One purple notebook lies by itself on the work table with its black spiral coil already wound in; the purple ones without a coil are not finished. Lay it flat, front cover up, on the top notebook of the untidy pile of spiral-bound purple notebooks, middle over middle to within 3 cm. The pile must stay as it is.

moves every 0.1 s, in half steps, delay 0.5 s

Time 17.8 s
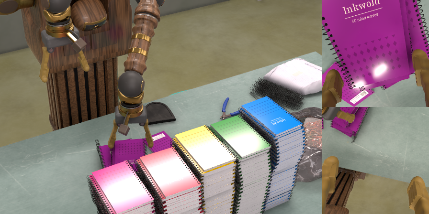C537 R440691538500600500412500453100e388604590 L482753540498600500400498493100e493660608

L493448564
L495464548
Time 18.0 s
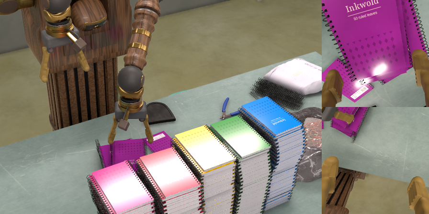C537 R440691538500600500412500453100e388604590 L482748540498600500400498493100e493657609

L495478531
hold
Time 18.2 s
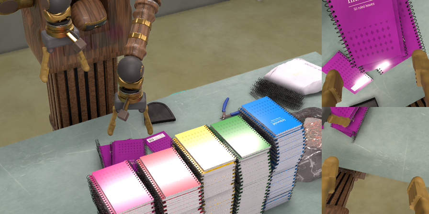C537 R440691538500600500412500453100e388604590 L482742544498600500400498493100e494649611

hold
hold
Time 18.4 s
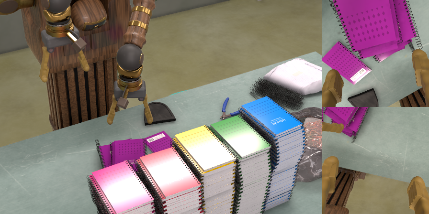C537 R440690538500600500412500453100e388604590 L482737550498600500400498493100e495641614

hold
hold
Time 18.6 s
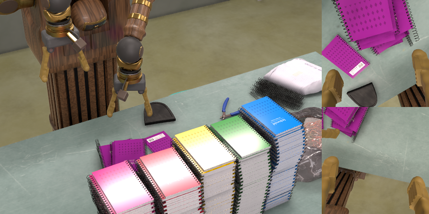C537 R440691538500600500412500453100e388604590 L481734553498600500400498493100e495635617

hold
hold
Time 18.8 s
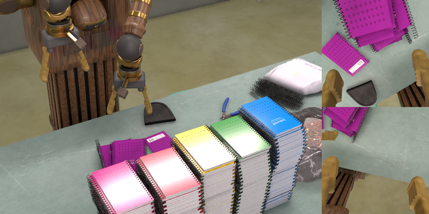C537 R440691538500600500412500453100e388604590 L481734554498600500400498493100e495634618

L499496504
hold
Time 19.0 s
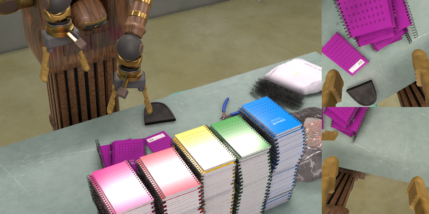C537 R440691538500600500412500453100e388604590 L481734554498600500400498493100e495634618

hold
hold
L498498503
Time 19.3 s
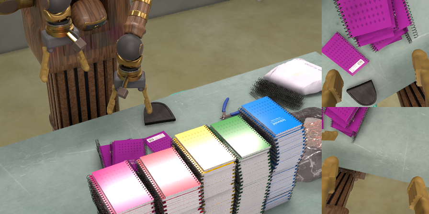C537 R440691538500600500412500453100e388604590 L481734554498600500400498493100e495634618

hold
hold
hold
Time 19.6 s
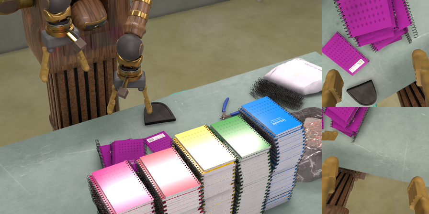C537 R440691538500600500412500453100e388604590 L481733554498600500400498493100e496633618

hold
hold
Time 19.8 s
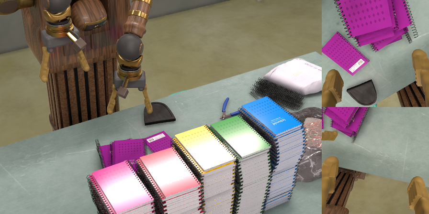C537 R440691538500600500412500453100e388604590 L481733555498600500400498493100e496633618

hold
hold
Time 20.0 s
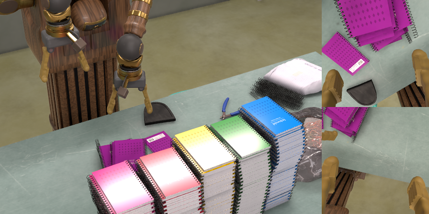C537 R440691538500600500412500453100e388604590 L481733554498600500400498493100e496633618

hold
hold
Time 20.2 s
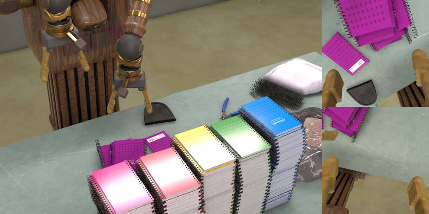C537 R440691538500600500412500453100e388604590 L481733554498600500400498493100e496633618

hold
hold
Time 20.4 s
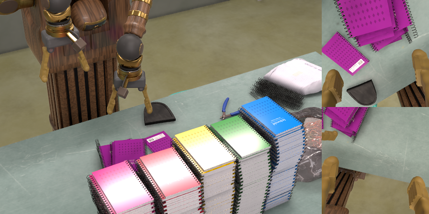C537 R440691538500600500412500453100e388604590 L481733554498600500400498493100e496633618

done
